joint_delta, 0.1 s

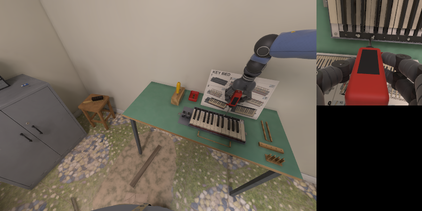R joints 119 45 -127 102 -68 6 66, 811 -376 188, 16 -6 -99, 22 97 -2, 36, tips 0 -30 176, 15 28 177, -15 28 177. Torso joints 686. Base. Camera 132 2 703, 71 15 -69, 19 -98 -1

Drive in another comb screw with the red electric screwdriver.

R499499502503500498504485t500527490i500478492m500478492
